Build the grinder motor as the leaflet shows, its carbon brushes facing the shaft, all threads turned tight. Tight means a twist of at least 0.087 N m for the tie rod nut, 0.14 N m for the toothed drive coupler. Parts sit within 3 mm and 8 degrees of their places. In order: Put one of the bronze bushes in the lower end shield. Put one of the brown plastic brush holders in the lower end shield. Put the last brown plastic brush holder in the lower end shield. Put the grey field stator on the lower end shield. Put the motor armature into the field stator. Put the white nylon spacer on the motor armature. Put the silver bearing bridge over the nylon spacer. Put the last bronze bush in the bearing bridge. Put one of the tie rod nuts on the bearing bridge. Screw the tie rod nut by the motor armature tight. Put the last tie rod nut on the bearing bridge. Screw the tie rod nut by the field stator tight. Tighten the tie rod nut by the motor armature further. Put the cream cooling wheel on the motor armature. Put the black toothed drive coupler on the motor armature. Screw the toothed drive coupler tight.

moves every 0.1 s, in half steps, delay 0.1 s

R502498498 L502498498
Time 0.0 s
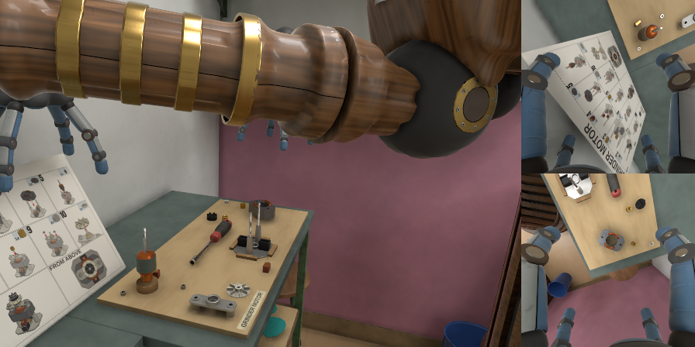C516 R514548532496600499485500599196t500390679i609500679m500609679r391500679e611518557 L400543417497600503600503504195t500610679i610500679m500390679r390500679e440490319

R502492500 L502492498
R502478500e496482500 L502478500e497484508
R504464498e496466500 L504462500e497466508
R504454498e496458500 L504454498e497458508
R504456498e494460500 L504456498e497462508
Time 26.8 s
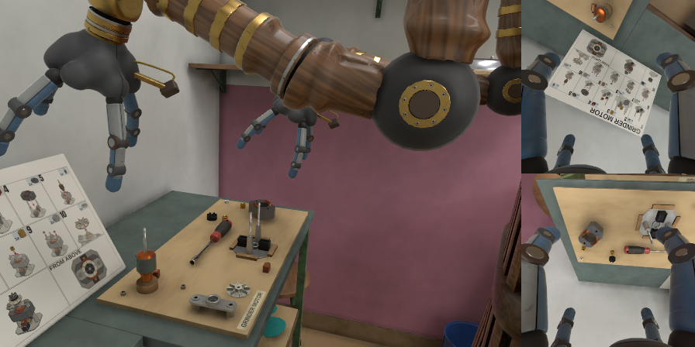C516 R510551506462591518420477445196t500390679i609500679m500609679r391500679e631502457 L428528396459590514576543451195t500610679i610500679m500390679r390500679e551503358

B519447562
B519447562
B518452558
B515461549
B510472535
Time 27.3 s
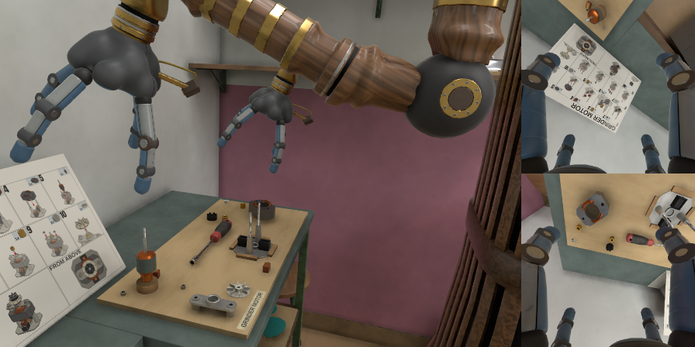C516 R491552514459591508435477428196t500390679i609500679m500609679r391500679e621502490 L438527388456590503585543470195t500610679i610500679m500390679r390500679e565503376

B505485519
hold
hold
hold
hold
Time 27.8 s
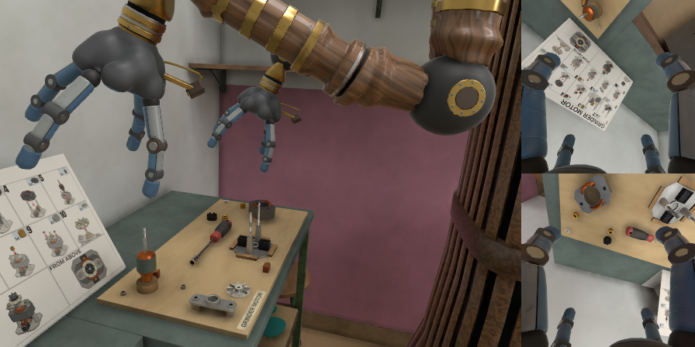C516 R488551513459591507438477425196t500390679i609500679m500609679r391500679e620502495 L439528384456590502586543473195t500610679i610500679m500390679r390500679e567503379

hold
hold
hold
hold
hold
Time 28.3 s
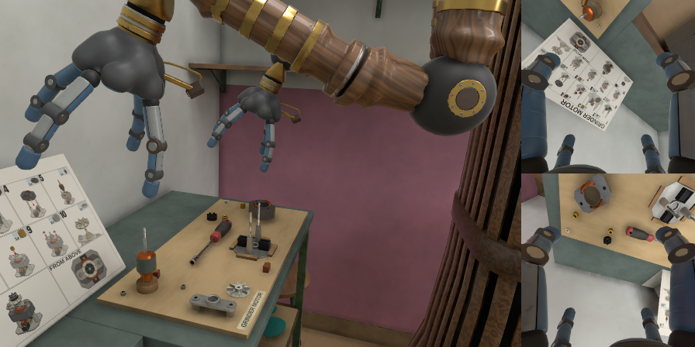C516 R488552514459591507437477425196t500390679i609500679m500609679r391500679e620502495 L439528385456590502586543473195t500610679i610500679m500390679r390500679e566503379

hold
Ri502500499r498500499
Ri512500495r488500495
Ri521500490r479500490
Ri525500486r475500486
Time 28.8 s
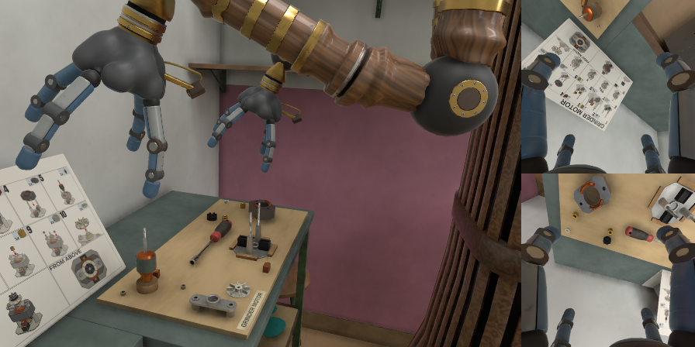C516 R488551513459591507438477425196t500390679i617500676m500609679r383500676e620502495 L439528385456590502586543473195t500610679i610500679m500390679r390500679e566503379

Ri518500489r482500489
Ri514500490r486500490
Ri510500492r490500492
Ri507500494r493500494
hold
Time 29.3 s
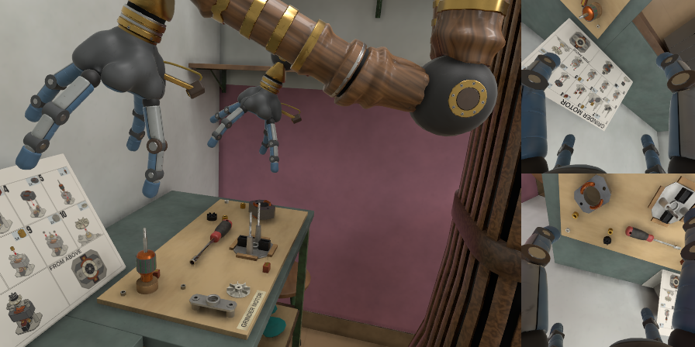C516 R488551513459591507438477425196t500390679i643500660m500609679r357500660e620502495 L439528385456590502586543473195t500610679i610500679m500390679r390500679e567503379

R500500502500500498500t500505500m500495500 L512500501
R498500502499500492500t500511500m500489500 L530502500
R494504502499500490500t500512500m500489500 L548518501500500498500
R492510501499500488500t500509500m500489500 L558546500
R492516501499500488500t500506500m500489500 L560568500500500498500
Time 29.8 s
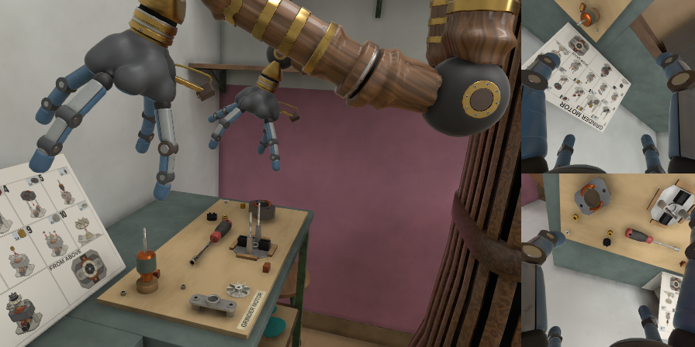C516 R487553514464593506436480426176t500403679i646500658m500598679r354500658e614503495 L446531385457590502587542473195t500610679i610500679m500390679r390500679e576503378

R490520501497500488500t500505500m500489500 L554580500
R490526503497500488500t500505500m500489500 L540578499
R488528503499500488500t500507500m500489500 L524570500
R488530503499500488500t500508500m500489500 L512550501
R488530503499500490500t500508500m500489500
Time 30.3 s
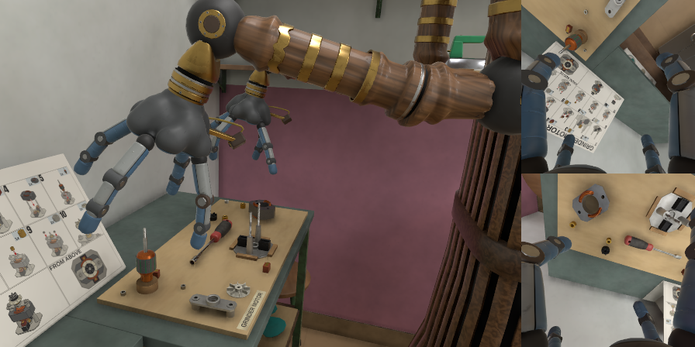C516 R484560514475597504434486426148t500413679i646500658m500580679r354500658e603503495 L456551385458591502587541473195t500610679i610500679m500390679r390500679e590502378

R490530503499502490500t500508500m500489500
R492530501499502490500t500508500m500489500
R492530501499500492500t500508500m500488500
R494532502499500492500t500508500m500488500
R494530502501500492500t500508500m500488500 L502500500
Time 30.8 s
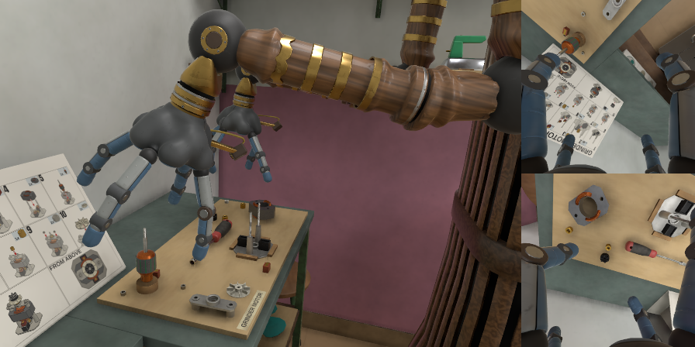C516 R481569515484599502433491426118t500426679i646500658m500563679r354500658e594503496 L456552385458591502587541473195t500610679i610500679m500390679r390500679e590502378

R494530502500500494500t500511500m500487500
R492532499498500494500t500512500m500487500
R494532502498500494500t500512500m500487500
R496532502498500494500t500513500m500487500
R496532502500500494500t500513499m500487499
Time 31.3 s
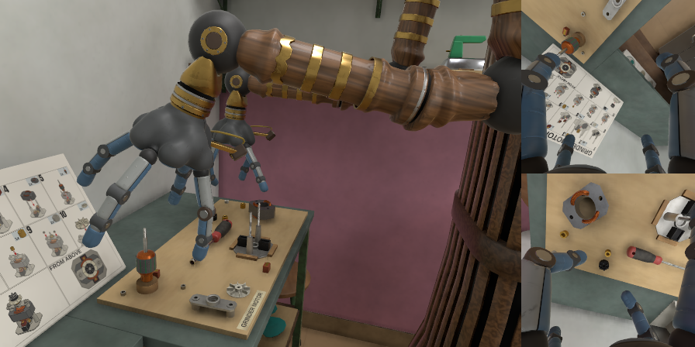C516 R479579515492600501432495427077t500445679i646500658m500542679r354500658e587502496 L456553385458591502587541473195t500610679i610500679m500390679r390500679e590502378

R498532500500500494500t500513499m500487499
R498530500500500496500t500513500m500487500
R498532502498500496500t500511500m500495500
R500532502498500496500t500512500m500495500
R498530500500500498500t500512500m500497500
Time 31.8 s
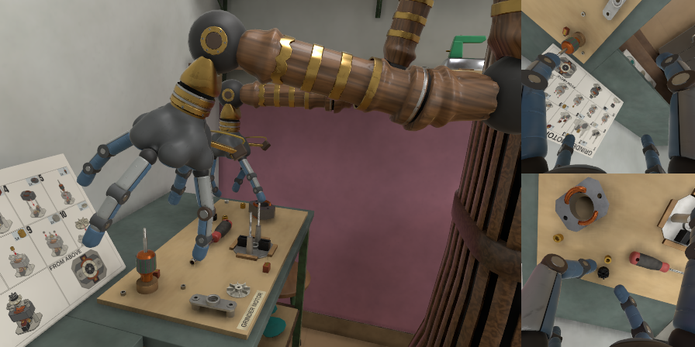C516 R478588516497600500432498427043t500466679i646500658m500528679r354500658e581501496 L456553385458591502587541473195t500610679i610500679m500390679r390500679e590502378

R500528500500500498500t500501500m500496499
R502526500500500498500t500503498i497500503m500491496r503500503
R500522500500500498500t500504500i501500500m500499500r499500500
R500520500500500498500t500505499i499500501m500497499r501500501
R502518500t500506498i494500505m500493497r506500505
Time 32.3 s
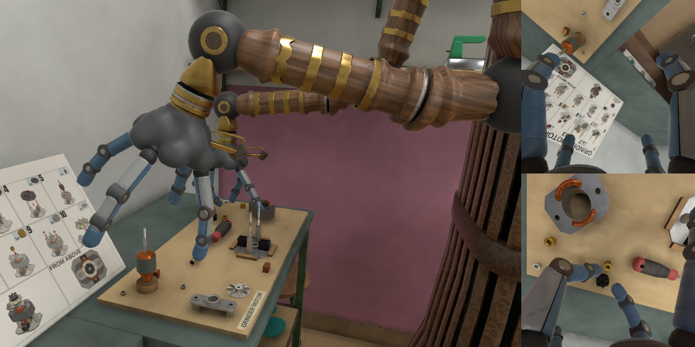C516 R477596516499600500432500426028t500474678i645500658m500522678r355500658e577500497 L456553385458591502587541473195t500610679i610500679m500390679r390500679e590502378

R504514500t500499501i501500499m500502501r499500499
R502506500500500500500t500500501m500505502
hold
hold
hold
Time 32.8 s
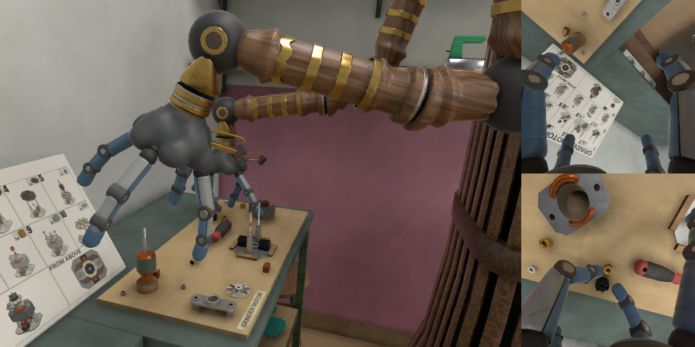C516 R477598516500600500432500426029t500475678i646500658m500524678r354500658e576500497 L456553385458591502587541473195t500610679i610500679m500390679r390500679e590502378

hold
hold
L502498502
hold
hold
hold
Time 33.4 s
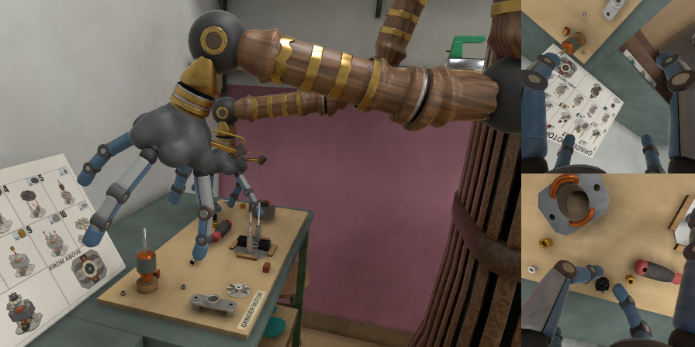C516 R477598516500600500432500426029t500475678i646500657m500524679r354500657e576500497 L456553385458591502587541473195t500610679i610500679m500390679r390500679e590502378

R495490486500484500500
R488484469500470500500
R483486461500464500500
R479496457500462500500
R481506459500464500500
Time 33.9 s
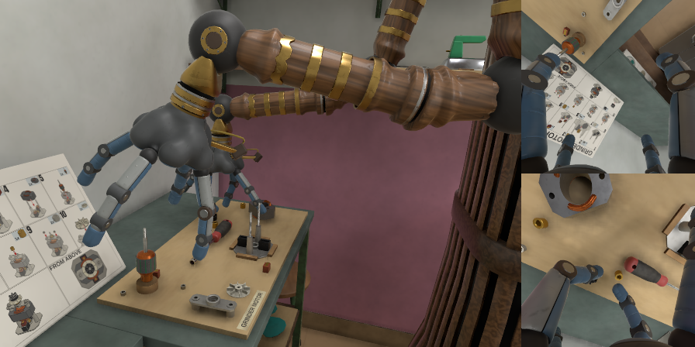C516 R473596508500600500453500412029t500475678i646500657m500524679r354500657e574499496 L456553385458591502587541473195t500610679i610500679m500390679r390500679e590502378

R484512465500466500500
R493508480500480500500
R498502494
hold
hold
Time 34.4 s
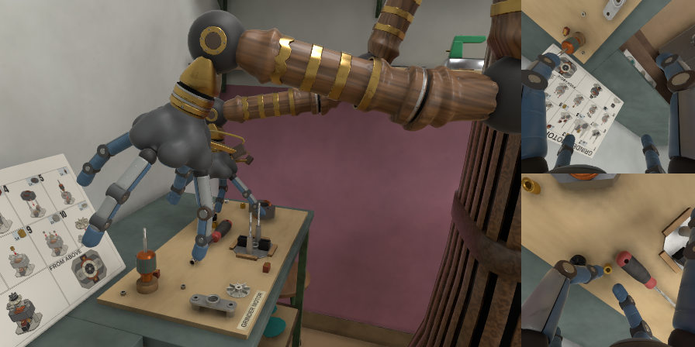C516 R471598503500600500468501405029t500475678i646500657m500524679r354500657e571498495 L456553385458591502587541473195t500610679i610500679m500390679r390500679e590502378

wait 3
R502498502
hold
R502498500
hold
hold
R502518500
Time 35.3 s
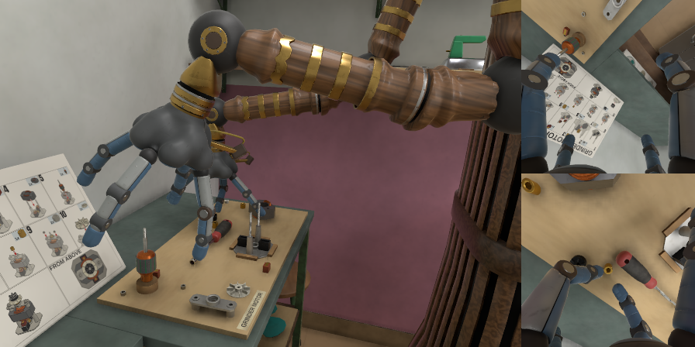C516 R471598503500600500467500405029t500475678i646500657m500524679r354500657e571498495 L456553385458591502587541473195t500610679i610500679m500390679r390500679e590502378

R502536500
R504536500
R502528500
R502520500
R502514500
